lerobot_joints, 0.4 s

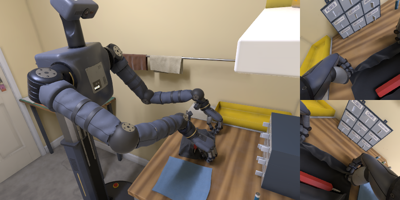R joints 65 11 -96 75 25 -64 92, 613 15 151, 8 6 -100, 99 -10 7, 9, tips 15 35 124, 21 59 125, 4 60 125, -12 58 122, -27 60 109. L joints 28 13 -11 77 21 -67 4, 639 211 152, -3 -10 -99, -99 10 2, 0, tips 17 -49 120, 19 -61 125, 4 -56 124, -12 -54 122, -27 -56 109. Torso joints 830. Base. Camera 608 -654 768, -32 84 -44, 95 31 -8
{"right_j1.pos": 65.3, "right_j2.pos": 11.2, "right_j3.pos": -96.4, "right_j4.pos": 75.1, "right_j5.pos": 25.4, "right_j6.pos": -64.3, "right_j7.pos": 91.5, "right_grip.pos": 10, "right_thumb_x.pos": 15.3, "right_thumb_y.pos": 35.3, "right_thumb_z.pos": 124.4, "right_index_x.pos": 20.8, "right_index_y.pos": 59.4, "right_index_z.pos": 125.2, "right_middle_x.pos": 4.2, "right_middle_y.pos": 59.6, "right_middle_z.pos": 125.0, "right_ring_x.pos": -12.4, "right_ring_y.pos": 57.6, "right_ring_z.pos": 121.6, "right_little_x.pos": -27.4, "right_little_y.pos": 59.6, "right_little_z.pos": 109.5, "left_j1.pos": 28.1, "left_j2.pos": 12.8, "left_j3.pos": -11.4, "left_j4.pos": 77.4, "left_j5.pos": 20.6, "left_j6.pos": -67.1, "left_j7.pos": 4.2, "left_grip.pos": 0, "left_thumb_x.pos": 16.6, "left_thumb_y.pos": -49.2, "left_thumb_z.pos": 119.9, "left_index_x.pos": 19.3, "left_index_y.pos": -61.1, "left_index_z.pos": 125.4, "left_middle_x.pos": 3.7, "left_middle_y.pos": -56.3, "left_middle_z.pos": 124.4, "left_ring_x.pos": -12.1, "left_ring_y.pos": -53.7, "left_ring_z.pos": 122.0, "left_little_x.pos": -27.2, "left_little_y.pos": -55.6, "left_little_z.pos": 109.3, "t1.pos": 830.0, "forward.pos": 0.0, "left.pos": 0.0, "turn_left.pos": 0.0}

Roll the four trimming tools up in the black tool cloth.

{"right_j1.pos": 65.5, "right_j2.pos": 11.0, "right_j3.pos": -95.8, "right_j4.pos": 73.7, "right_j5.pos": 27.5, "right_j6.pos": -63.2, "right_j7.pos": 89.7, "right_grip.pos": 0, "right_thumb_x.pos": 17.6, "right_thumb_y.pos": 61.6, "right_thumb_z.pos": 113.1, "right_index_x.pos": 20.3, "right_index_y.pos": 46.2, "right_index_z.pos": 120.0, "right_middle_x.pos": 4.2, "right_middle_y.pos": 52.6, "right_middle_z.pos": 122.3, "right_ring_x.pos": -12.4, "right_ring_y.pos": 54.6, "right_ring_z.pos": 121.6, "right_little_x.pos": -27.4, "right_little_y.pos": 56.6, "right_little_z.pos": 109.5, "left_j1.pos": 28.2, "left_j2.pos": 12.8, "left_j3.pos": -11.4, "left_j4.pos": 77.3, "left_j5.pos": 20.6, "left_j6.pos": -67.1, "left_j7.pos": 4.2, "left_grip.pos": 0, "left_thumb_x.pos": 19.4, "left_thumb_y.pos": -68.4, "left_thumb_z.pos": 109.1, "left_index_x.pos": 19.9, "left_index_y.pos": -41.5, "left_index_z.pos": 117.7, "left_middle_x.pos": 4.4, "left_middle_y.pos": -49.9, "left_middle_z.pos": 121.1, "left_ring_x.pos": -12.1, "left_ring_y.pos": -54.2, "left_ring_z.pos": 122.0, "left_little_x.pos": -27.2, "left_little_y.pos": -56.1, "left_little_z.pos": 109.3, "t1.pos": 829.9, "forward.pos": 0.0, "left.pos": 0.0, "turn_left.pos": 0.0}
